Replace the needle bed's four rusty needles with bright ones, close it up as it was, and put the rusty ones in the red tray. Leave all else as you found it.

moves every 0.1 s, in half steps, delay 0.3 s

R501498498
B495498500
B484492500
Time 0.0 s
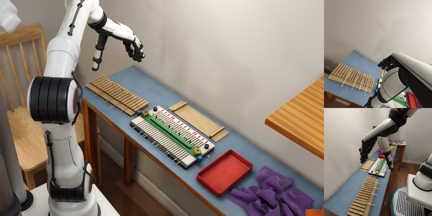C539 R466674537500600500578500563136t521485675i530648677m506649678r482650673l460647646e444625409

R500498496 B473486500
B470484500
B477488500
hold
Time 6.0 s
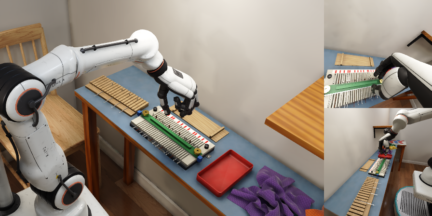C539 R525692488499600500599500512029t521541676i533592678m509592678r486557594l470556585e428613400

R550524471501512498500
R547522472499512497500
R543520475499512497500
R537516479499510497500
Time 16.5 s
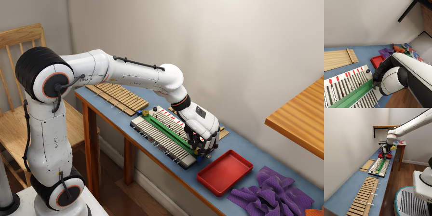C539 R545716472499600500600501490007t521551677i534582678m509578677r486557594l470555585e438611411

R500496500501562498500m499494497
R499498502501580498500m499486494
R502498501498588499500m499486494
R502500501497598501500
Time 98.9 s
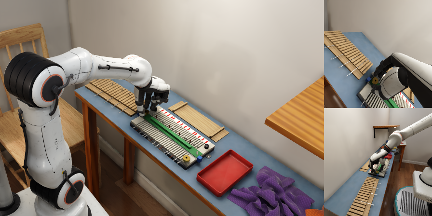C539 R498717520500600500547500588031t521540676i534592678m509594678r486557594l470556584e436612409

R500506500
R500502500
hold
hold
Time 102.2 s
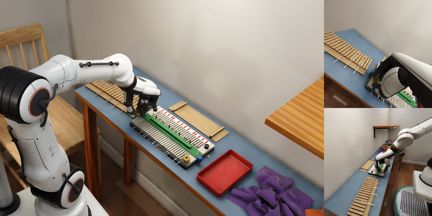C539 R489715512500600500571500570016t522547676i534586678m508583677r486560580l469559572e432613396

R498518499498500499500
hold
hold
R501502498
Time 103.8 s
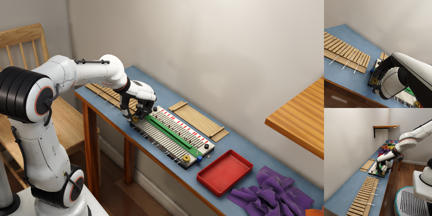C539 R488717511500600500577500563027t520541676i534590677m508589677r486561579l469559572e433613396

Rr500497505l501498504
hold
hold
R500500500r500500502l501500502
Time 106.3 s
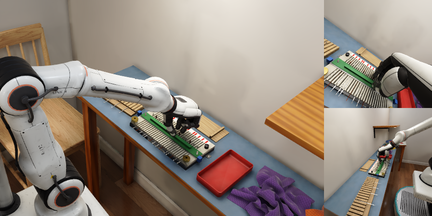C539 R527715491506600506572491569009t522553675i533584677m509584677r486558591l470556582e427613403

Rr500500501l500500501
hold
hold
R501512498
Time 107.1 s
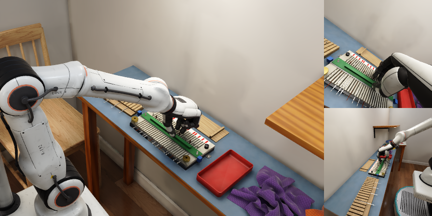C539 R527717491507600506572491569016t521548676i534585678m509585678r486557594l470555585e428612404

hold
hold
R501500498
hold
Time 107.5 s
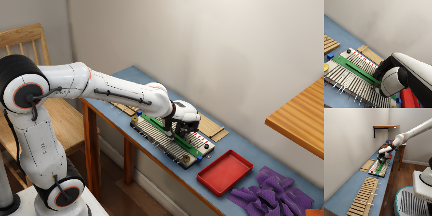C539 R527720491507600506572491569015t521548676i534585678m509585678r486557594l470555585e429612405

hold
Rt500502500i500498500m500498500
Rt500504500i500496500m500496500
Ri500495500m500496500
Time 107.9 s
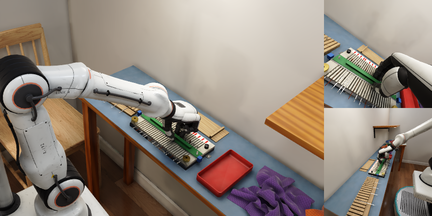C539 R527720491507600506572491569015t521548676i534585678m509585678r486557594l470555585e429612405

Rt500504500i500495500m500495500
Rt500499500i499500500m500499500
Rt501509497i499496498m500496498r500500498l501500498
Rt502518494i498492497m499493496r500500496l501500496
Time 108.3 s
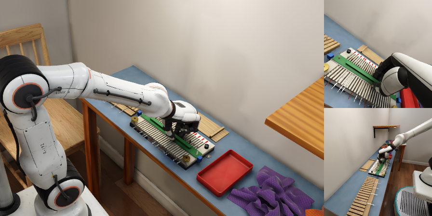C539 R527720491507600506572491569009t522551676i534582678m509582678r486557594l470555585e429612405

Rt502524492i498489496m499490495r500500496
R500500500t502523492m499490495r500500496l501501496
Rt502523491i498489496m499489495r500500496l501501496
Rr500500496
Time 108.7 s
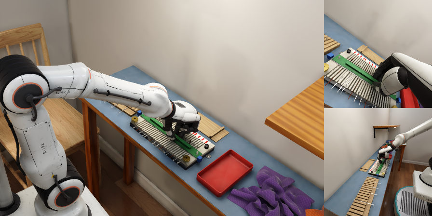C539 R527720491507600506572491569007t522552676i533581678m509581677r486557591l470556582e429612405

R501496498r500501496l500501497
R499492497501500503500r500501496l500501497
R499488497
R501488498502500501500t502523492r499501496l500501497
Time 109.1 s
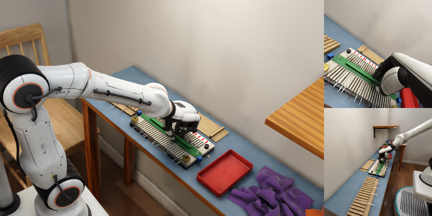C539 R527720491506600506572491569006t521552676i533580678m508580677r486557586l470557578e429612405

R501486498
R501484498502500501500
R500484500r500502499l500501499
R500484500
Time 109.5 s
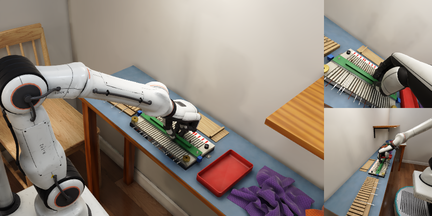C539 R527718490505600507572491569006t521553676i533580678m508581677r486558582l470558574e428612404

R500482500
R499482497r499502499
R499488497
R500494500
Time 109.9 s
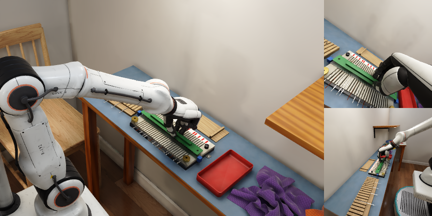C539 R527715490505600508572491569006t521553676i533580678m508581677r486560580l469559573e427613403

hold
hold
R520500520
R543502543
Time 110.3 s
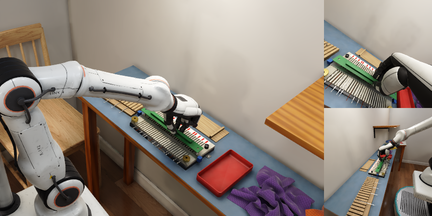C539 R527713490505600508572491569006t521553676i533580678m508581677r485561580l469559573e426613403

R557502555498500499500
R561502559
R562500562
R563502565
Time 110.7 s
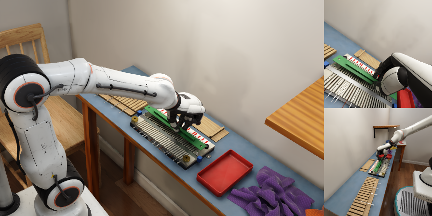C539 R531713495505600508572491569006t521553676i533580678m508581677r485561580l469559573e431612407

R561504561
R555510554
R535526535
R511538514
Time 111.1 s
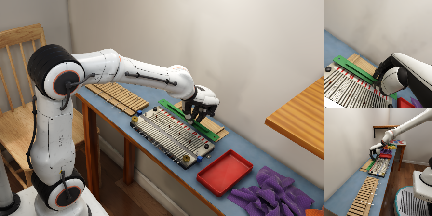C539 R547714510504600506572492569006t521553676i533580678m508581677r485561580l469559573e451613422

R501534503
R499522497
R499510497501498498500
hold
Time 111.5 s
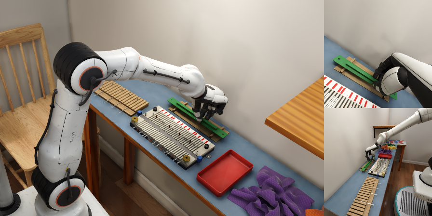C539 R553721517505600506572492569006t521553676i533580678m508581677r485561580l469559573e457615427

R499504497500500500500
hold
hold
Rt501517494i498491497m500492496
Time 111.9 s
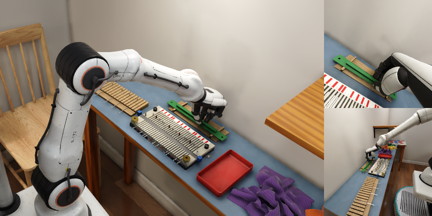C539 R553722517506600507571491569006t521553676i533581678m508581677r485561580l469559573e458615428

Rt500506498i499497499m500497499
Rt500499500i500501500m500501500
Rt500499500i500501500
R498490499t500498500i500502500m500502500
R499476497t500498500m500502500
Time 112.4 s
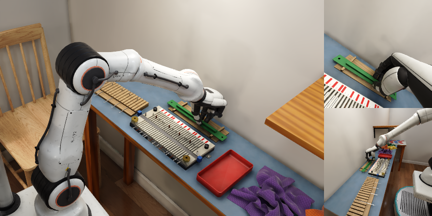C539 R553722517506600507572491569008t521552676i533582678m509582678r485561580l469559573e458615428

R496454494
R489444486t500498500i500501500r500497504l501498503
R465454465m500501500r501496505l500498504
R445474446i500501500r500499507l501497508
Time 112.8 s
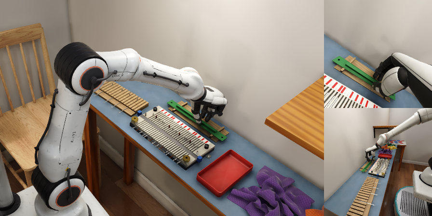C539 R553718516506600507572491569012t521550676i533583678m509584678r485561580l469559573e456614426

R445482446t500499501r500499505l500499505
R459490458
R480498476r500500503l501500502
R493500491r500500503l501500502
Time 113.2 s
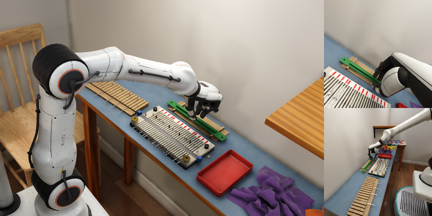C539 R544710507506600508571490569014t521548676i533584678m509585678r486558587l469556580e444612416

Rr500500503l501500502
Rr500500503l500500502
Ri500501500
Rt500493501i500510502m500496497r500500502
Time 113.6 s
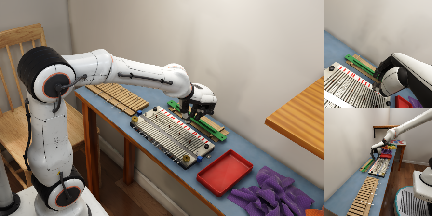C539 R541710504506600507572491569015t521548677i533584678m509585678r486558590l469556582e441611414

Rt500474504i498531505m499481479l501500501
Rt500453502i496547502m499475453
Rt501451498i492549496m499485442r500500501l501499501
Rt501461495i493534494m500497454
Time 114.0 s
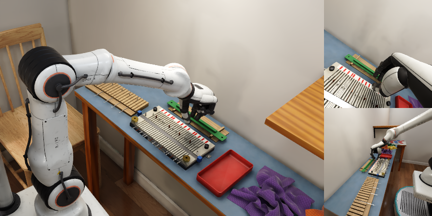C539 R541710504506600507572491569026t521540679i533597681m509578671r486558593l469556584e441611414

Ri492517495m502500478
Rm501499492
Rm501500496
hold
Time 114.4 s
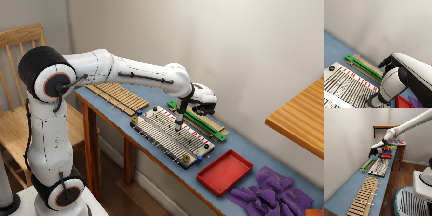C539 R541710504506600507572491569096t522487676i524647677m508562610r486557594l470555585e441611414

hold
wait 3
R498498499500502500500t500502501i500497501
R490500502500510500500t500512502i500487502
R481504505500518500500t500518502i500482502
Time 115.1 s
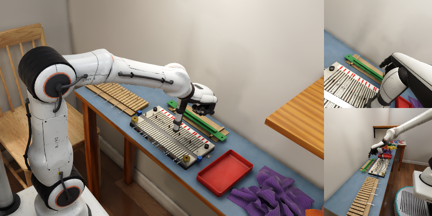C539 R541710504506600507571491569099t522485675i521648676m509562606r486557594l470555585e441611414

R475504507500522500500t500514501i500485501
R474502509498524499500t500510500i500488500
R474502509499524497500t500510499i500488500
R473504508501526498500t500511500i500488500
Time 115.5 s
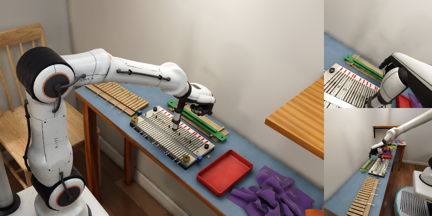C539 R538711505506600506578491562077t522499677i521633678m509562606r486557594l470555585e439611413

R470506509500528500500t500511499i500488498
R472504510498528499500t500511499i500488490
R474504510498526499500t500510496i501488484
R472504510500528500500t500509491i502489481
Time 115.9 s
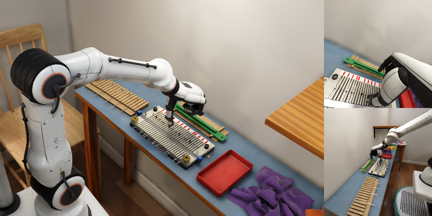C539 R532712507508600505588491546057t522511677i521618678m509562606r486557594l470555585e438611412

R470506509500528500500t500510483i502490488
R472506510498528499500t501507486i502490495
R472506510498528499500t500504490i501494499
R472506510500526500500t501507494i500495500
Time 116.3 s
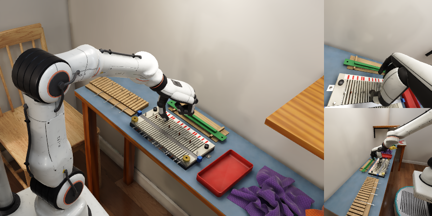C539 R526713510509600503596490526035t522525670i523601659m509562606r486557594l470555585e439611414

R470506509499528502500t501511496i500495500
R470506509497528501500i501495500
R471506511497528501500t501507499
R472506510499526502500t501502500i500498500
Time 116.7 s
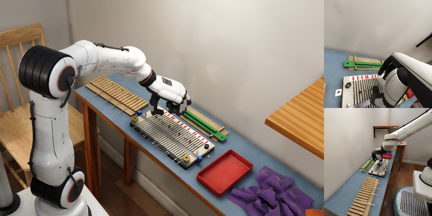C539 R520714512511599501599489505022t523534656i524593657m509561606r486557594l470555585e442612419

R472506510499526502500t501501500
R472506510500528500500t501502500
R472506510500528500500t500500499i500498499
R472506510497526501500t500504498i501495498m500500497r500500498l500500498
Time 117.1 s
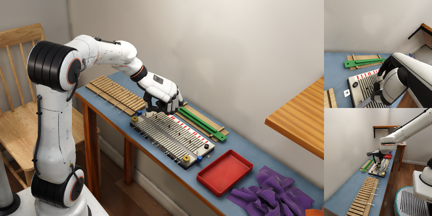C539 R513715514511599499598489484012t524542655i525589657m509561606r486557594l470555585e443613427

R473506508497526501500t500501500i500500499m500501500r500499500l501500500
R473506508499528502500i500501500
R473506508499528502500t500500501r500500501l500500501
R472506510499526502500m500500501
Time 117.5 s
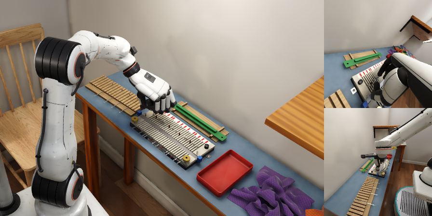C539 R507717517511599496592488464008t525544654i525587656m509561604r486557593l470555584e444615436

R472506510500528500500
R474504509500528500500
R474504509499526502500
R474504509499526502500
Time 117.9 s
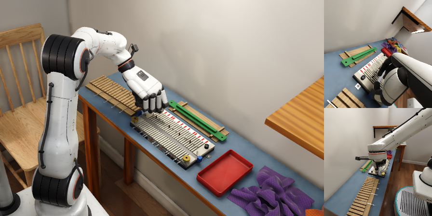C539 R501718519510599494582488444009t525545655i525589656m509562605r486557594l470555585e445618445

R473506508500528500500
R474506509500526500500
R478504506499522502500
R488500502
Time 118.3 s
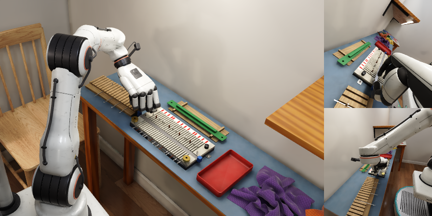C539 R495719521509599491569488428009t525545655i525589656m509562606r486557594l469555585e446622453

R498498499
hold
R501500498
hold
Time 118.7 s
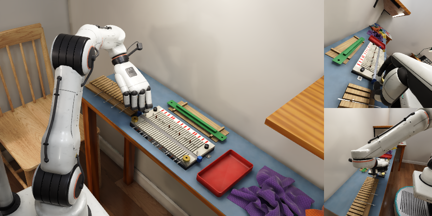C539 R491720523508599490559487420009t525545655i525589656m509562606r486557594l469555585e446624457

hold
R502498496
hold
hold
hold
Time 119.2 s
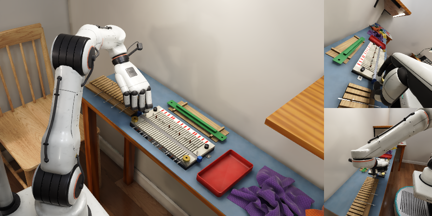C539 R491720523507599490559488420009t525545655i525589656m509562606r486557594l469555585e446624457

R499514497
R500532496
R500534496
R501524498
R501512498
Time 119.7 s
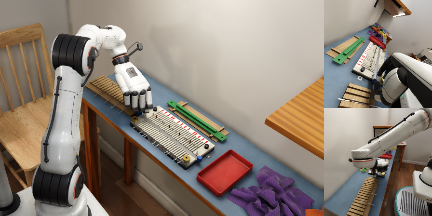C539 R491723522507599490559488420009t525545655i525589656m509562606r486557594l469555585e446624458

hold
hold
Rt500505500i500496501
hold
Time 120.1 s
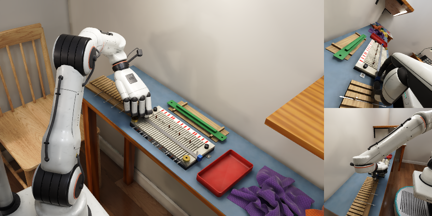C539 R491727522507599490559488420009t525545655i525589656m509562606r486557594l469555585e447625459

Ri500496501
Rt500503500i501495500
Rt500498500
Ri501495500
Rt500499499i499500500
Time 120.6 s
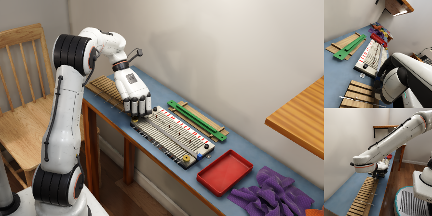C539 R491727522507599490559488420003t525549655i525585656m509562606r486557594l469555585e447625459

Rt501511496i501492496m500500498r500500498l501500498
Rt502521490i503484490m500499495r500500496l501501496
Rt503527486i505477485r500500496
Ri505477486m500500495r500500496l501501496
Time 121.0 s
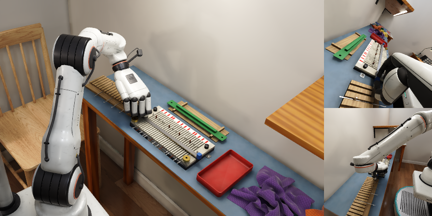C539 R491727522507599490559488420002t525547654i526581656m509562606r486557594l469555584e447625459

Rt503526486i505476485m500500495r500500496l501501496
Rr500500496
Rm500500496r500501496l500501497
Rm500500496r500501496l500501497
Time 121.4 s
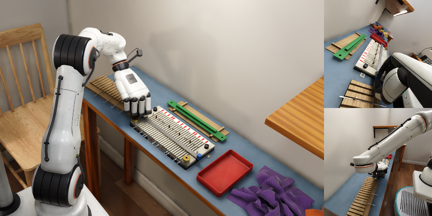C539 R491727522507599490559488420000t525551654i526581655m509561600r486557589l470556580e447625459

hold
Rm500500496r499501496l500501497
hold
Rm500501497r499502498l500501498
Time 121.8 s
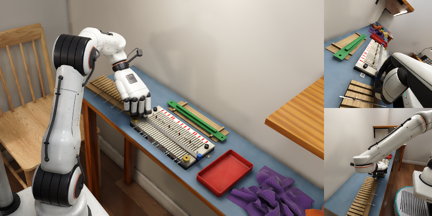C539 R491727522507599490559488420000t525551654i526581656m509561594r486558584l470558575e447625459

hold
Rm500502498r500502499
hold
R501498498
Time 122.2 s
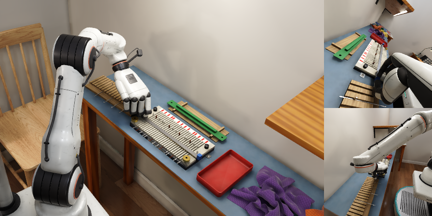C539 R491727522507599490559488420000t525551654i526581656m509563589r486560580l469559573e447625459

R501494498499500497500
R501490498
R498484499498500499500
R501480498
R501480498
R501482498
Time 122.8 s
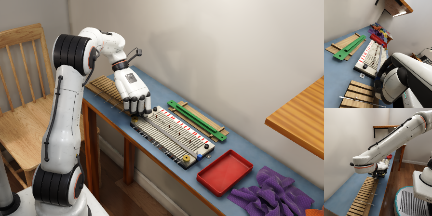C539 R491726522508599489559487421000t524551654i526581656m509564589r486560580l469559572e446625459

R501482498
R502484496
R502484496
hold
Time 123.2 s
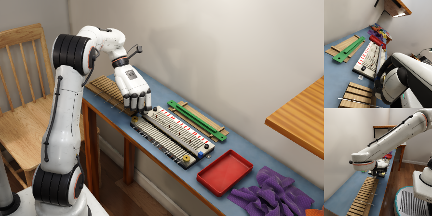C539 R491723522508599489559486421000t524551654i526581656m509564589r486560580l469559572e446624458

hold
hold
R503498499
R506498502
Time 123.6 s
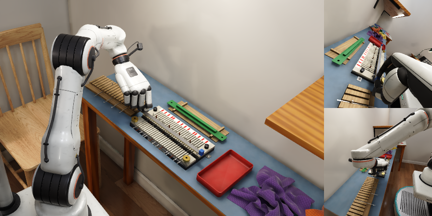C539 R492720522508599489559486421000t524551654i526581656m509564589r486560580l469559572e446624457

R507498505
R508498506
R513498510
R516498513
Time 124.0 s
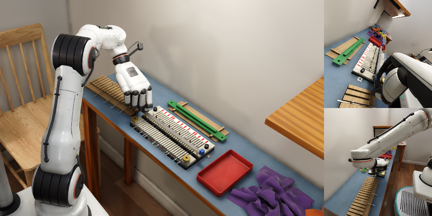C539 R492720523508599489559486421000t524551654i526581656m509564589r486560580l469559572e447625458

R518498514
R521498518
R524498521501500498500
R525498522
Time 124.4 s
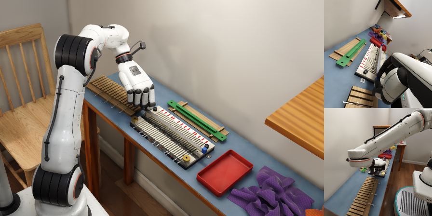C539 R495720526508599489559486421000t524551654i526581656m509564589r486560580l469559572e448626461

R525498522499500497500
R524498519
R522498519
R519498517
